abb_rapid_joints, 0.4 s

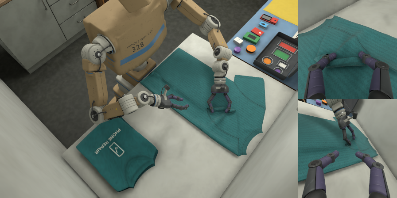R joints 35 34 -17 122 -71 -23 139, 458 -121 130, 53 70 -48, 84 -38 39, 42, tips 0 -30 146, 0 29 146. L joints 63 15 -65 64 -35 -12 149, 606 15 23, 53 -63 -58, -77 -64 0, 58, tips 0 37 146, 0 -37 147. Torso joints 424. Base. Camera 746 -611 1163, -37 33 -87, 74 66 -6
T_ROB_R: MoveAbsJ [35.0,34.1,-16.7,121.5,-70.9,-23.5,138.7], vmax, fine, tool0;
T_ROB_R: g_MoveTo 42.3;
T_ROB_R: Set_thumb [0.0,-29.6,145.9];
T_ROB_R: Set_index [0.0,29.2,146.4];
T_ROB_L: MoveAbsJ [63.2,15.4,-65.3,63.9,-34.5,-12.4,148.8], vmax, fine, tool0;
T_ROB_L: g_MoveTo 57.6;
T_ROB_L: Set_thumb [0.0,37.4,146.4];
T_ROB_L: Set_index [0.0,-36.9,146.5];
Set_torso [424.0];
Set_base [0.0,0.0,0.0];

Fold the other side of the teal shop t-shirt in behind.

T_ROB_R: MoveAbsJ [34.9,34.1,-16.7,121.4,-70.7,-23.6,138.5], vmax, fine, tool0;
T_ROB_R: g_MoveTo 42.1;
T_ROB_R: Set_thumb [0.0,-29.5,145.9];
T_ROB_R: Set_index [0.0,29.8,146.7];
T_ROB_L: MoveAbsJ [61.0,22.9,-65.7,73.3,-34.6,-12.7,151.2], vmax, fine, tool0;
T_ROB_L: g_MoveTo 58.0;
T_ROB_L: Set_thumb [0.0,37.5,146.4];
T_ROB_L: Set_index [0.0,-37.2,146.5];
Set_torso [424.9];
Set_base [0.2,0.0,0.0];
